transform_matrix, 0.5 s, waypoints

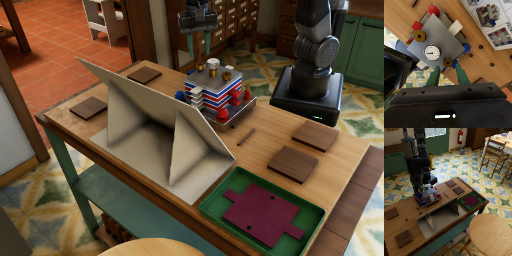R 378 -329 216, 0 0 -100, 55 -84 0, 39. Base. Camera 1228 34 645, -71 -34 -62, -39 92 -6
matrix: 0.837 0.547 -0.003 0.378 0.547 -0.837 0.004 -0.329 0.000 -0.005 -1.000 0.216; gripper: 0.039
base: 0.000 0.000 0.000

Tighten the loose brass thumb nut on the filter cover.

matrix: -0.158 0.987 -0.001 0.378 0.987 0.158 0.001 -0.329 0.001 -0.001 -1.000 0.180
